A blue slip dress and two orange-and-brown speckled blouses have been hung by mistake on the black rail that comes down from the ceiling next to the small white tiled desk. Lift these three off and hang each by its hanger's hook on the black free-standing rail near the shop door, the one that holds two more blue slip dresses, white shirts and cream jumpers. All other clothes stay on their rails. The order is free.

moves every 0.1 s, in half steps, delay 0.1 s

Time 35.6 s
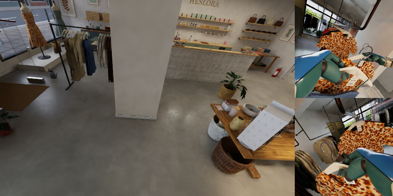C537 R655598000501542409400500499007t517543621i520565625m504566624e735614000 L682598000499542591600500502000t514463623i520446625m502450623e722632000

Li500522489m503508495 B431501501
B430501501
B429500501
Lm502510494 B427500501
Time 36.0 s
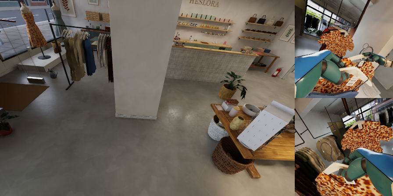C537 R685598000501542409400500499007t517543621i520565625m504566624e765614000 L712598000498542591600500502001t514463623i520446625m503449624e753632000

B425500501
B425501500
B425501500
B423501501
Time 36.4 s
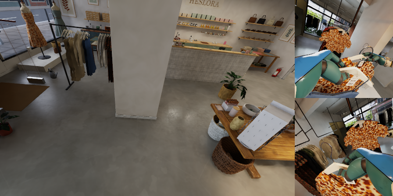C537 R722598000502542409400500498007t517543621i520565625m504566624e805614000 L749598000498542591600500502000t514463623i520446625m503449624e793632000

B424500501
B424500501
Rt504523488m500493497 B423501501
B424501501
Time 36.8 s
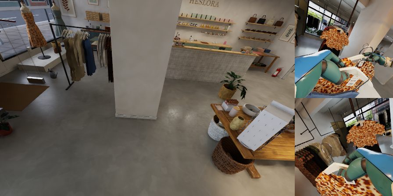C537 R751598000502542409400500498007t517543621i520565625m504566624e829614000 L778598000498542591600500502000t514463623i520446625m503449624e818632000

B425501500
B426500500
B426500501
B428500501
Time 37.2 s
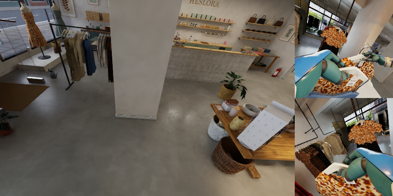C537 R784598000502542409400500498007t516543621i520565625m504566624e862614000 L811598000498542591600500503000t514463623i520446625m503449624e852632000

B428501501
B429501501
Lt501473488 B431501501
B434500500
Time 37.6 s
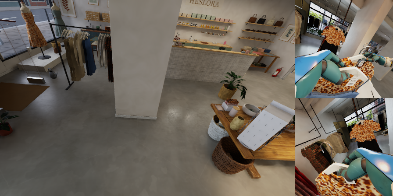C537 R815598000502542409400500498007t516543621i520565625m504566624e893614000 L842598000498542591600500503000t514463623i520446625m503449624e883632000

B435500500
B437500501
B440501501
B442501501
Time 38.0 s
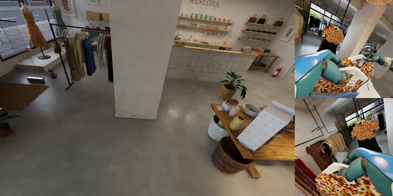C537 R843598000502542409400500498007t516543621i520565625m504566624e921614000 L870598000497542591600500503000t514463623i520446625m503449624e912632000

B445501500
B447500500
B451500501
B453500501
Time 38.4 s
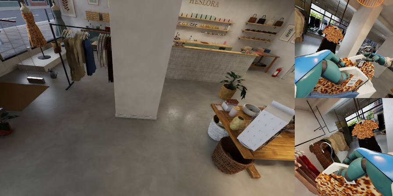C537 R867598000502542409400500497007t516543621i520565625m504566624e945614000 L894598000497542591600500503000t514463623i520446625m503449624e936632000

B457500500
B460500500
B463501500
B466501500
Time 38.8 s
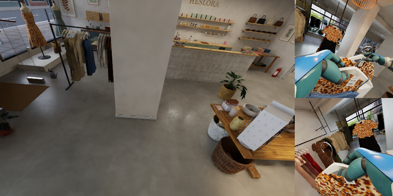C537 R887598000502542409400500497007t516543621i520565625m504566624e968614000 L914598000497542591600500503000t514463623i520446625m503449624e960632000

B470500501
B473500501
B477500500
B481500500
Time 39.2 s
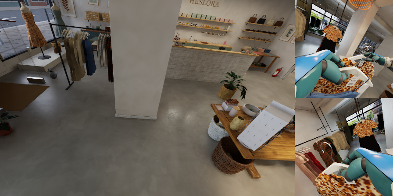C537 R899598000503542409400500497007t516543621i520565625m504566624e980614000 L927598000497542591600500503000t514463623i520446625m503449624e972632000

B485500500
B488500500
Lt500474488m502511493 B492500500
B496500500
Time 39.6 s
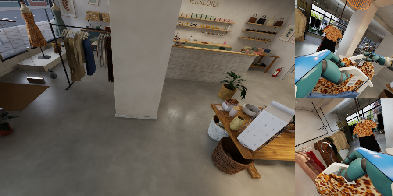C537 R904598000503542409400500497007t516543621i520565625m504566624e985614000 L932598000497542591600500503000t514463623i520446625m502449624e977632000

hold
B501497500
B502493499
B502489498
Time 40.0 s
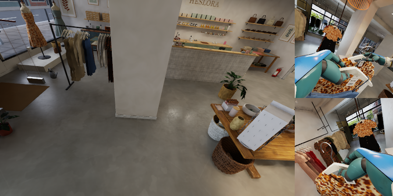C537 R904598000503543410400500497007t516543621i520565625m504566624e986614001 L932598000497542591600500503000t514463623i520446625m502450624e977632000

B503485497
B504481497
B505478496
B505475495
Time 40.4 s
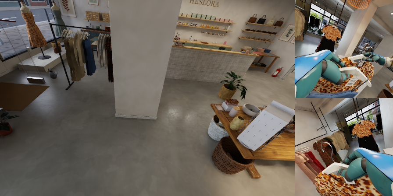C537 R903598000502543410400500498007t516543621i520565625m504566624e985614008 L930598000498542591600500502000t514463623i520446625m502450623e975631000

B506472495
B507468495
B508465494
B509461493
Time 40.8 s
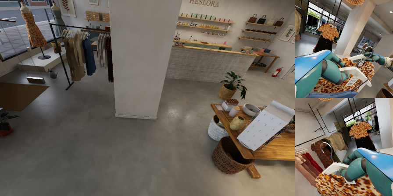C537 R900598000500543410400500500007t516543621i520565625m504566624e984614020 L927598000499542591600500501000t514463623i520446625m502450623e970631000

B509459492
B509455492
B510452492
B511449491
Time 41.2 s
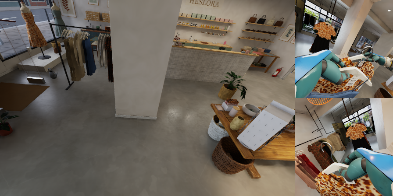C537 R896598000498543410400500502007t516543621i520565625m504566624e983614045 L921598000502542591600500498000t514463623i520446625m502450623e961631000

B512446490
B512444490
B512442490
Li499523488 B513439489
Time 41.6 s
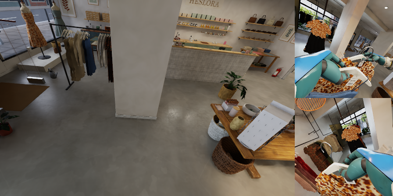C537 R893598000495543410400500505007t516543621i520565625m504566624e982614071 L917598000505542591600500495000t514463623i520446625m502450623e953631000

B513438489
B514436489
B514433488
B514431488
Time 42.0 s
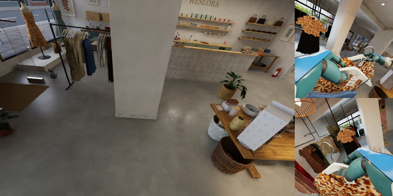C537 R890598012492543410400500508007t516543621i520565625m504566624e982614093 L913598000507542590600500492000t514463623i521446625m502450623e947631000

B514431488
B515429487
B516428487
B516427487
